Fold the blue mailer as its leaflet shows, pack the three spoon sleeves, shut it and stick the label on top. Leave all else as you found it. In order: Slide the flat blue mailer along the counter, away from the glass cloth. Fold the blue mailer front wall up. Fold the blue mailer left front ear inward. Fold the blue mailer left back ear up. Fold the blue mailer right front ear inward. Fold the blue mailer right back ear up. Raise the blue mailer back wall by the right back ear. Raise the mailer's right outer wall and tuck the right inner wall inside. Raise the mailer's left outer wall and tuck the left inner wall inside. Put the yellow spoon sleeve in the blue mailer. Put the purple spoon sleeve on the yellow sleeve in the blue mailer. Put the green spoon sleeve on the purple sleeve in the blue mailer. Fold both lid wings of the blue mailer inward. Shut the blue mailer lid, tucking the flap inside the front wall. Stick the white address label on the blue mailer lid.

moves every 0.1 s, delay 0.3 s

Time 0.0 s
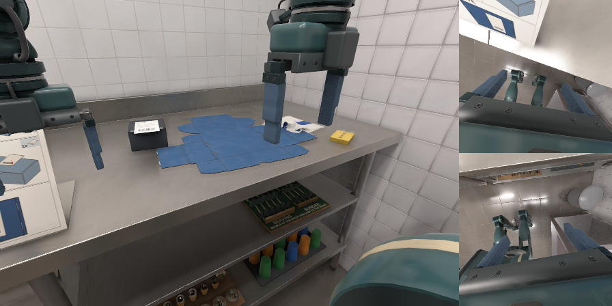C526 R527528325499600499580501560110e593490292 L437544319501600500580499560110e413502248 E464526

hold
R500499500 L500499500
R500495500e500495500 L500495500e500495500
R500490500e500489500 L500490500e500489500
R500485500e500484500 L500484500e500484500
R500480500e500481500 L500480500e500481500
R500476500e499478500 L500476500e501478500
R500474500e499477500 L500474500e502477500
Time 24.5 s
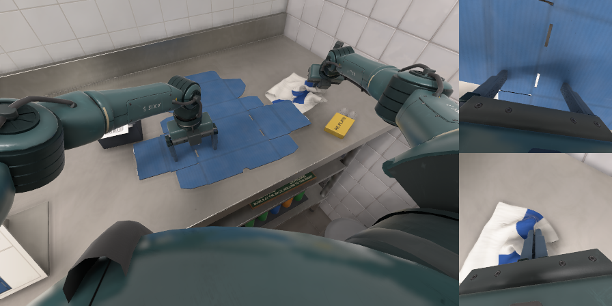C551 R585623435507579561599500488002e582559329 L478626352501600501593499537109e442546291 E476551

L501507478
L503507475
L505507472
L506507469498502500500
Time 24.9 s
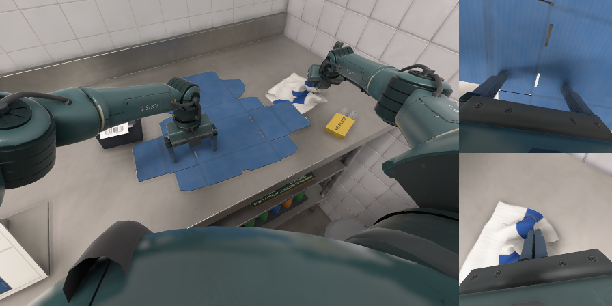C551 R586623434508579561599500488002e582559328 L478626350501600501593499537110e440543291 E476551

L506507467
R499501499499500500500 L506507466
R494501493495500501500 L506507466
R488501487491500501500 L506507465
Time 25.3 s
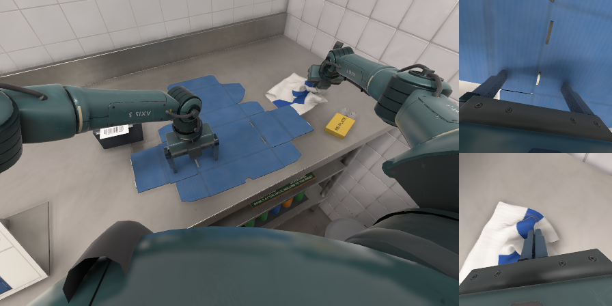C551 R585623434507579561599500488002e582559329 L479626339501600501593499536110e432537290 E476551

R484501483489500501500 L506507467
R484502481488500502500 L506507467
R485502481488500502500 L505507469499501500500
R485503482488500502500 L504507471e501494500
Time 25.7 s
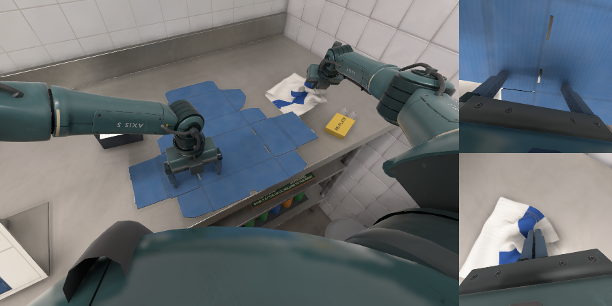C551 R583623432507583556599500488002e583558328 L481626329500600501593499536110e429534289 E476551

R486506485489500501500 L504507475
R488508488491500501517 L503507479
R493506492 L502507486
hold
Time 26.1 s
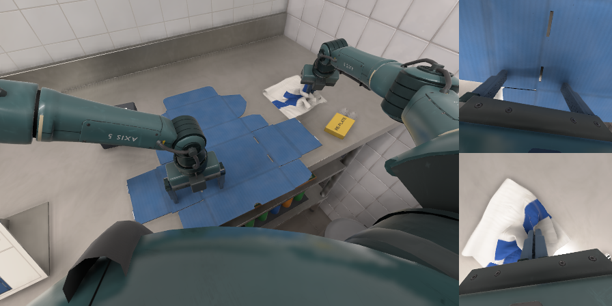C551 R577624424505591541599500488002e584557329 L483626318500600501594499535110e428530288 E476551

hold
R501500501499500500516
R500498501
R499495501500499500518
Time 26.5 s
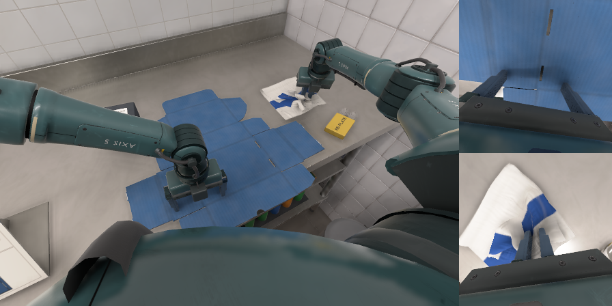C551 R574626420504594534599500488019e582557329 L484626313500600501594499535110e428528288 E476551

R500488500
R501480500500500500516
R500471500
R500469500
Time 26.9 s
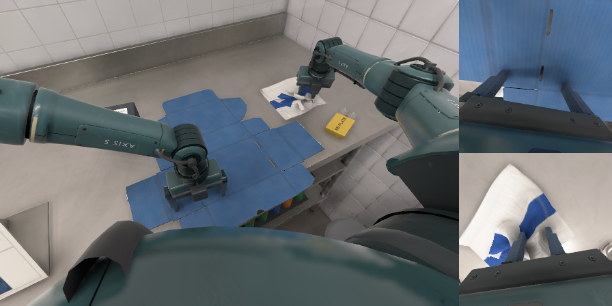C551 R574625420504594533599500488044e582557329 L484626313500600501594499535110e428528288 E476551

R500479500
hold
hold
hold
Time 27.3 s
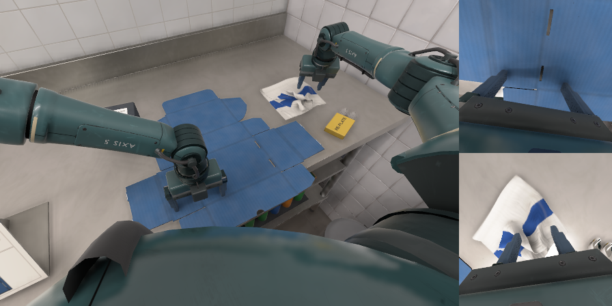C551 R574615420504594534599500488060e586552329 L484626313500600501594499535110e428528288 E476551

hold
R491498489497495499505
R481496476493490498513
R472495464492487497500
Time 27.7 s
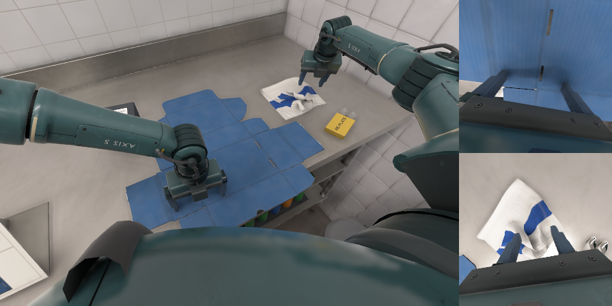C551 R574613420504594534599500488060e586551329 L484626313500600501594499535110e428528288 E476551

R466495458492487497511
R461498453491487498500
R460501451491487498509
R459505450491486499500
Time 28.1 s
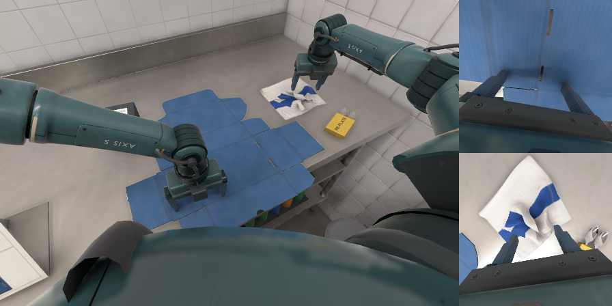C551 R565611409503596526600496502077e591550326 L484626313500600501594499535110e428528288 E476551

R459507450491486499508
R459509450491486499500
R459509450491486500508
R460509451491487500500
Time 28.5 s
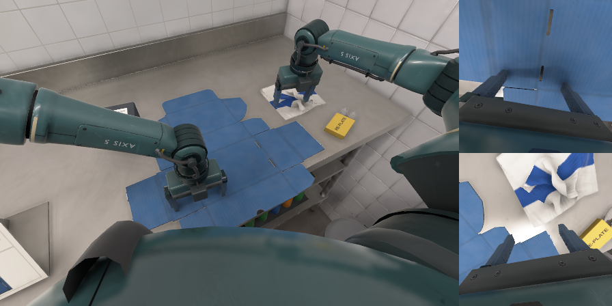C551 R549611389502599515597495522094e596550323 L484626313500600501594499535110e428528288 E476551

R462510453492488501504
R469517463495492501500
R478524474497496500500
R488527487499499500500 L500507496
